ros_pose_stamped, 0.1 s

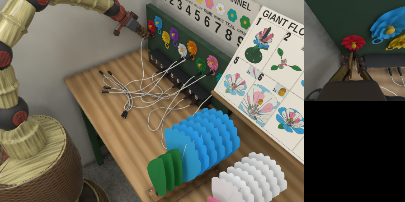R 740 316 131, 64 5 -76, 8 -100 0, 10. Camera 179 -831 919, 32 63 -71, 88 -48 -4
pose: {position: {x: 0.7403, y: 0.3160, z: 0.1307}, orientation: {x: -0.938, y: -0.039, z: -0.343, w: 0.013}}
gripper: {position: 0.0105}

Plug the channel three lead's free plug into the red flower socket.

pose: {position: {x: 0.7467, y: 0.3161, z: 0.1294}, orientation: {x: -0.935, y: -0.039, z: -0.352, w: 0.012}}
gripper: {position: 0.0012}
